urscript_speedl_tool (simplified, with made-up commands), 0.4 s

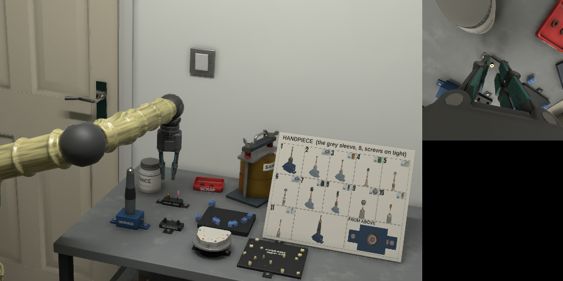R -105 786 1854, 0 100 -1, 100 0 6, 21. Base. Camera 896, 2 34 94, 100 -5 0

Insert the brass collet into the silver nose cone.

speedl(in_tool([0.001, 0.001, 0.094, 0.00, 0.00, -0.48]), a=5)
rq_move(207)
set_base([0.000, 0.000, 0.000])
